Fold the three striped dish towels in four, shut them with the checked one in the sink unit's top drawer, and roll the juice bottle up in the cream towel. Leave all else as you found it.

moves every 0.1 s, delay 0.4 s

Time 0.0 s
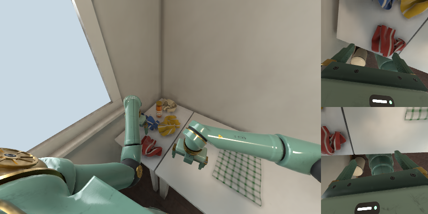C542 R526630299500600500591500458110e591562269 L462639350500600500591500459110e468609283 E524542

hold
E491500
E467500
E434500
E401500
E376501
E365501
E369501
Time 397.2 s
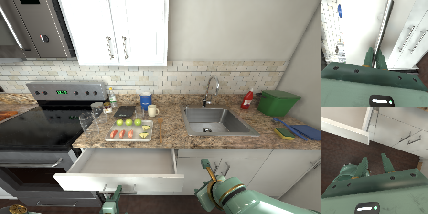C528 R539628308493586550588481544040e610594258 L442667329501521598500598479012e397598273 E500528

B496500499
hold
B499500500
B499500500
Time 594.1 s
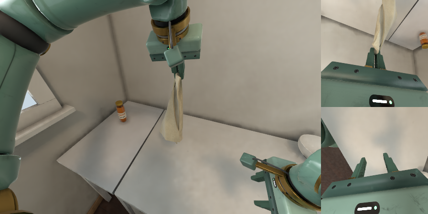C536 R566596276509597523536476590050e625545229 L512530330527585546406512533004e428501313 E522536

R500476499e497475494 L500476499e501483496
R500480500e497477495 L500480500e501484497
R500482500e497478496 L500481500e500484497
R500481500e497479496 L500480500e501483497
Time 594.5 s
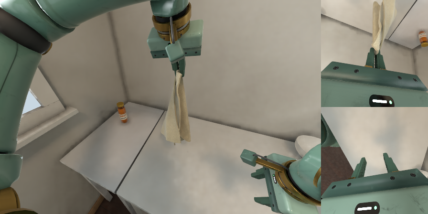C536 R567594278509597523536475590050e625542229 L513528331527585546406512533004e429501314 E522536

R500480499e497479496 L500481499e501483497
R500480499e497479496 L500481500e501484497
R500483500e497481497 L500483500e501486498
R500483500e497480497 L500483500e501486498
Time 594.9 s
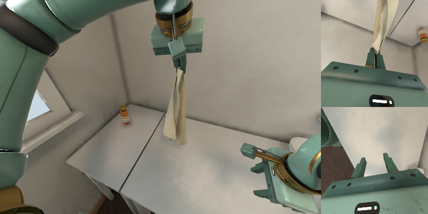C536 R568594281509597523536475590050e625540230 L514527334527585546406512533004e430502315 E522536

R500484500e497481497 L500484500500500500500e501486499
R500488500e497484497 L500488501e501488500
R500495500499500500500 L500495501e500494501
Le500500501
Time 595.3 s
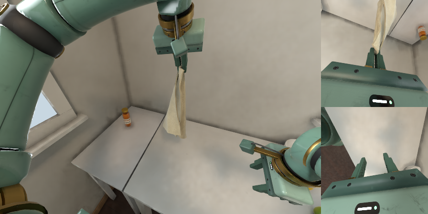C536 R570594284509597523536475590050e625539231 L515527337527585546406512533004e432503317 E522536

hold
hold
hold
hold
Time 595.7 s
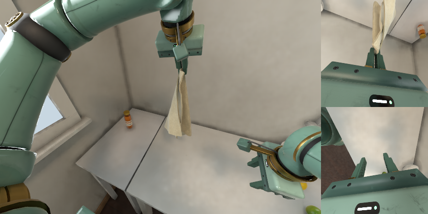C536 R571597287509597523536475590050e625540233 L516530340527585546406512533004e433506320 E522536

hold
E497502
E479509
E457519
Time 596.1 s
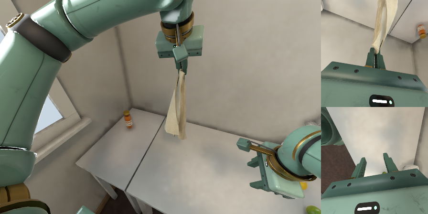C536 R570596287509597522536476590050e625540233 L516530340527585546406512533004e433506319 E522536

E443524
E450521
hold
hold
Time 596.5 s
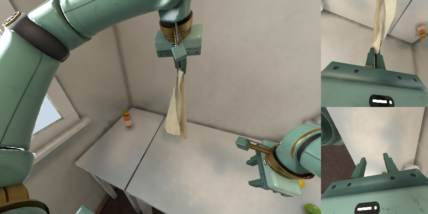C537 R569596288508597523534476591050e625539235 L514530341526585546406512531004e431506318 E521537

hold
hold
hold
hold
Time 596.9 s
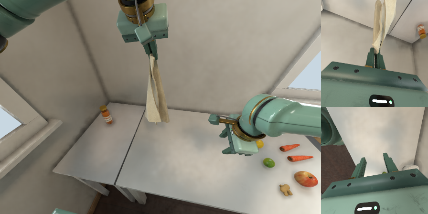C542 R555594303504597524515476596050e621538263 L490528343516585551401512511004e414504303 E509542

hold
hold
hold
hold
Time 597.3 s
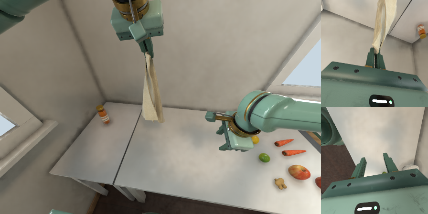C542 R554594304503597524513476596050e620537265 L489528343515585551401512510004e413504302 E508542

hold
hold
hold
hold
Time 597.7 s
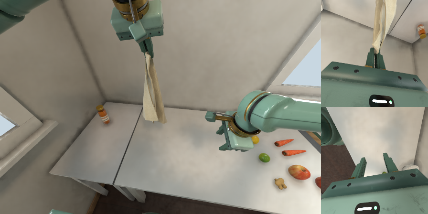C542 R554594304503597524513476596050e620537265 L489528343515585551401512510004e413504302 E508542

hold
hold
hold
hold
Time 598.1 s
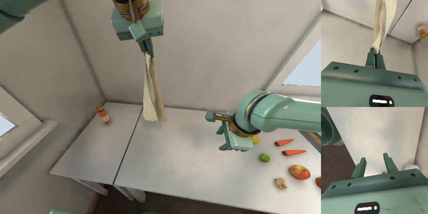C542 R554594304503597524513476596050e620537265 L489528343515585551401512510004e413504302 E508542

hold
hold
hold
hold
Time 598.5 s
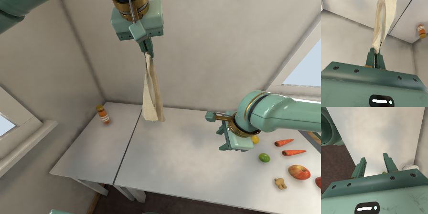C542 R554594304503597524513476596050e620537265 L489528343515585551401512509004e413504302 E508542

hold
hold
hold
hold
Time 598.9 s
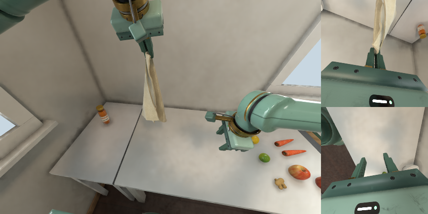C542 R554594304503597524513476596050e620537265 L489528343515585551401512510004e413504302 E508542

hold
hold
hold
hold
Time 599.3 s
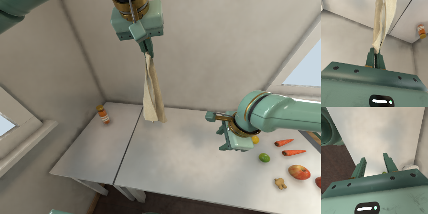C542 R554594304503597524513476596050e620537265 L489528343515585551401512510004e413504302 E508542

hold
hold
hold
hold
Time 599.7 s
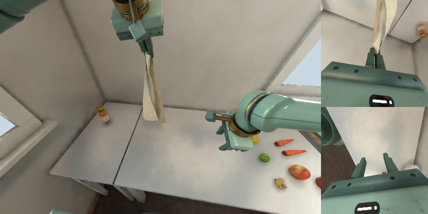C542 R554594304503597524513476596050e620537265 L489528343515585551401512510004e413504302 E508542

hold
hold
hold
hold
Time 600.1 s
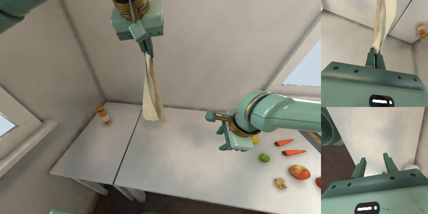C542 R554594304503597524513476596050e620537265 L489528343515585551401512510004e413504302 E508542

hold
hold
hold
hold
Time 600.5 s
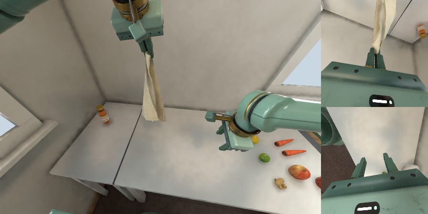C542 R554594304503597524513476596050e620537265 L489528343515585551401512510004e413504302 E508542

hold
hold
hold
hold
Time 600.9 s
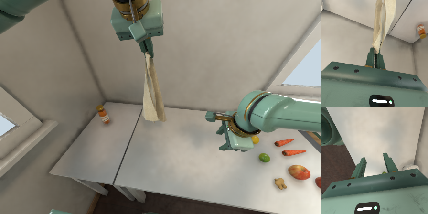C542 R554594304503597524513476596050e620537265 L489528343515585551401512510004e413504302 E508542

hold
hold
hold
hold
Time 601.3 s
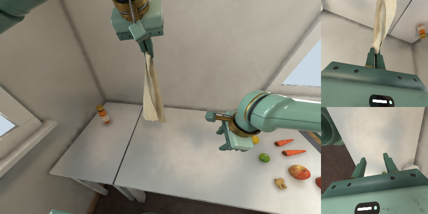C542 R554594304503597524513476596050e620537265 L489528343515585551401512510004e413504302 E508542

hold
hold
hold
hold
hold
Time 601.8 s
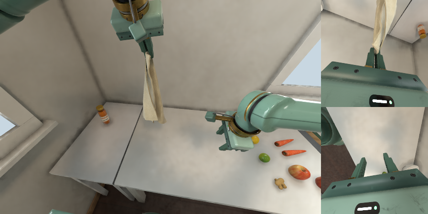C542 R554594304503597524513476596050e620537265 L489528343515585551401512510004e413504302 E508542

hold
hold
hold
hold
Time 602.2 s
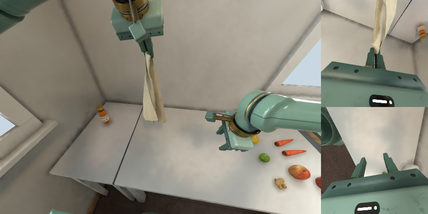C542 R554594304503597524513476596050e620537265 L489528343515585551401512510004e413504302 E508542

hold
hold
hold
hold
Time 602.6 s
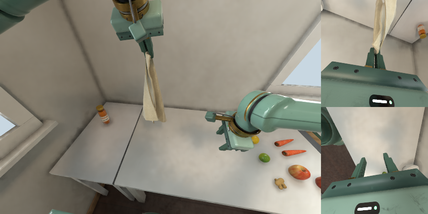C542 R554594304503597524513476596050e620537265 L489528343515585551401512509004e413504302 E508542

hold
hold
hold
hold
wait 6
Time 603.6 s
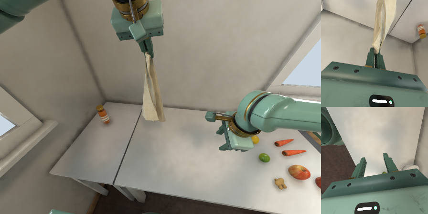C542 R554594304503597524513476596050e620537265 L489528343515585551401512510004e413504302 E508542

hold
hold
hold
hold
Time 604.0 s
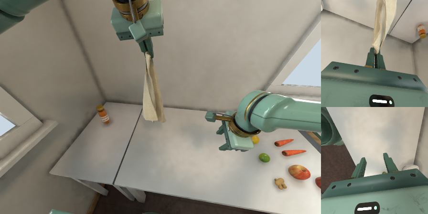C542 R554594304503597524513476596050e620537265 L489528343515585551401512510004e413504302 E508542

hold
R499499500501500501500
R493499503501500507500
R486498506502499513500
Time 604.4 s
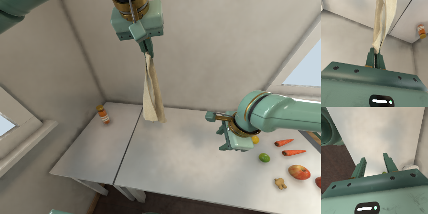C542 R554594304503597524513476596050e620537265 L489528343515585551401512510004e413504302 E508542

R483497508503499516500
R483496509503499516500
R483496509503499517500
R483496509503499517500
